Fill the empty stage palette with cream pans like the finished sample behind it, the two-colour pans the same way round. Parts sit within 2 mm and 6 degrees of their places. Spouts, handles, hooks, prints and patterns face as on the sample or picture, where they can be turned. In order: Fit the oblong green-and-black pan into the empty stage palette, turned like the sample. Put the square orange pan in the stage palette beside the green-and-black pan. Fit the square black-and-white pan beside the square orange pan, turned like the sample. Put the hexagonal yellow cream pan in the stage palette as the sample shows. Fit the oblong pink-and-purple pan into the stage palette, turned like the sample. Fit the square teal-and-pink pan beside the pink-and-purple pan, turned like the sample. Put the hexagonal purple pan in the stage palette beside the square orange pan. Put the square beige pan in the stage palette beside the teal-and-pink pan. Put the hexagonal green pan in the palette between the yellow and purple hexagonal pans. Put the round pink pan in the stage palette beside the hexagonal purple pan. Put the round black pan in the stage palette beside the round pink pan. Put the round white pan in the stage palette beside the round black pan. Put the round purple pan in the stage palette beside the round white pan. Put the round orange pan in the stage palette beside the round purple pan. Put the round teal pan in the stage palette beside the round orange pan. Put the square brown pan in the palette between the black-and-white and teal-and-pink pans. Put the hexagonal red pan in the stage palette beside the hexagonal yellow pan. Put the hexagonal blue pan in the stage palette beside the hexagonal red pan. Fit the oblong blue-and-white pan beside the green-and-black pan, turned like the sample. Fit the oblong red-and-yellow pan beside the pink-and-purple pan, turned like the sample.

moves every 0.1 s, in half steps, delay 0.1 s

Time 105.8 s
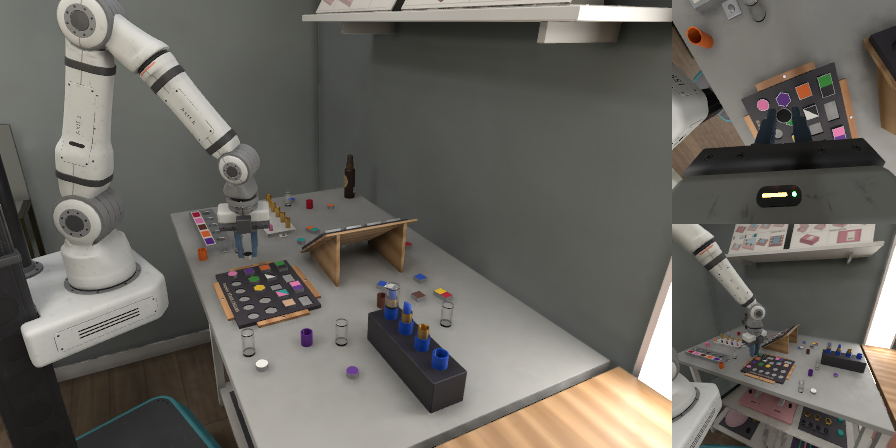C523 R448628490499599514599499516021e389499487

R481540473500498502500
R491530489
R499518496
R500508500
hold
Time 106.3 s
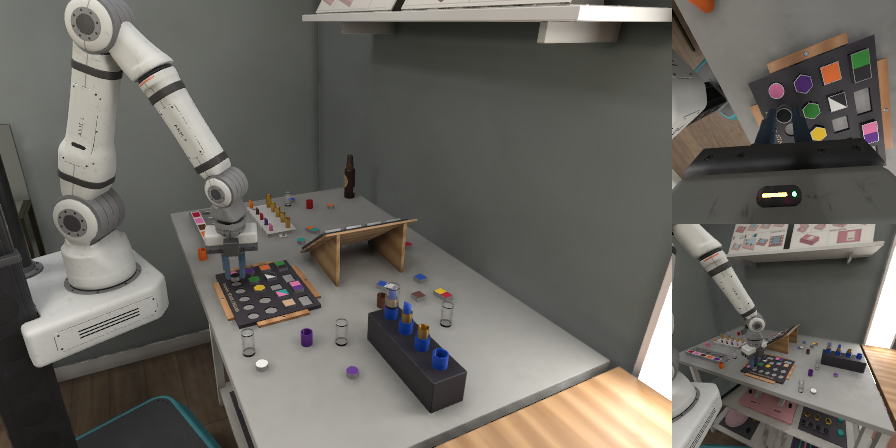C523 R445636485498599514599500517021e394501485

R500500500
hold
hold
R500500500
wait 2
R500504500
R500508500
R500510500
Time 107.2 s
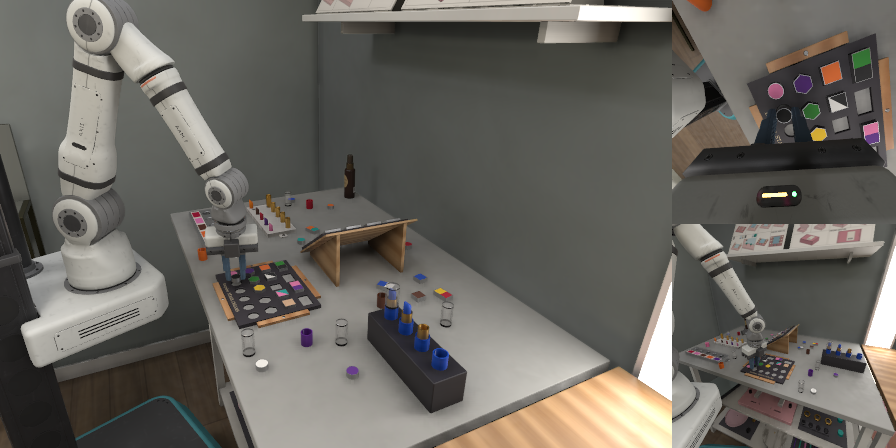C523 R445636485498599514599500517021e395501485

R500510498
R500508498
R500506500
R500506500
hold
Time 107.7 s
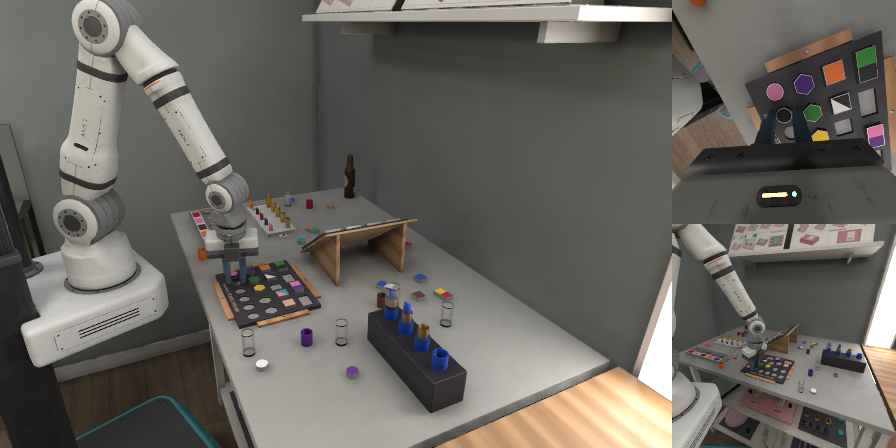C523 R445639485498599514599500517021e397502484

hold
R500500500
hold
hold
hold
R500500500500500500510
R500500500500500500506
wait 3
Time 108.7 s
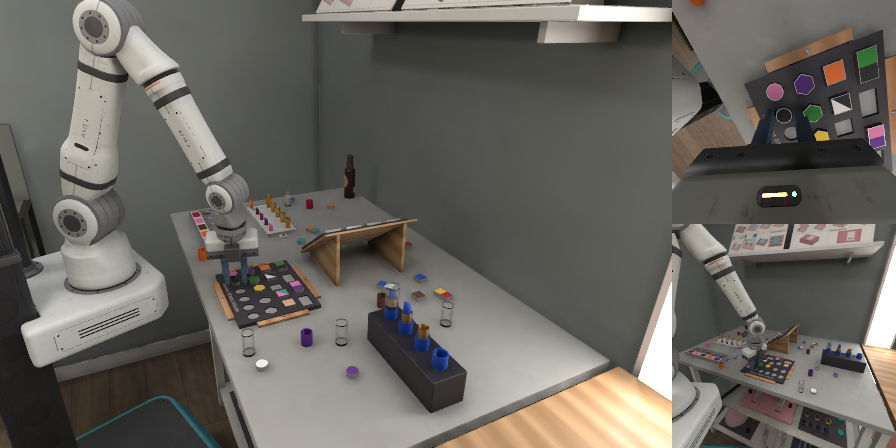C523 R445639485498599514599500517027e397502484

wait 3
R500484498
R503470492498500500508
R507460477
R514460459498500500500
R523460434496500499500
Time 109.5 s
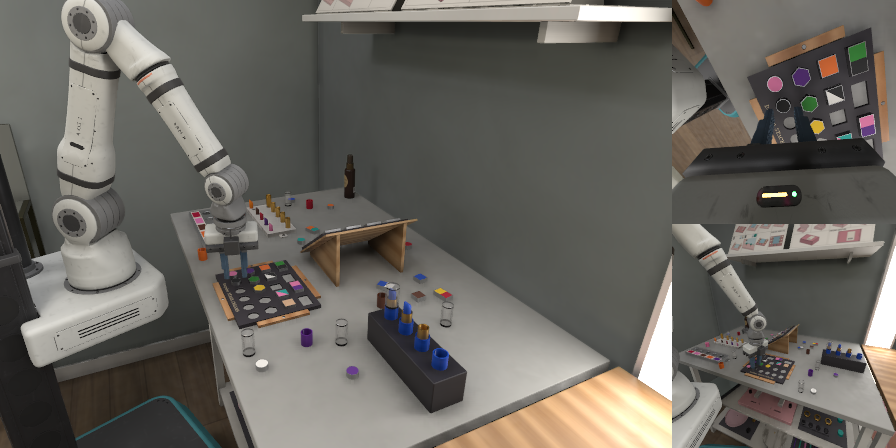C523 R446631480498599513599500517035e391500484

R530462415494500499500
R535468402494500499500
R538474394494500499500
R539480392494500499500
R539482392492500499500
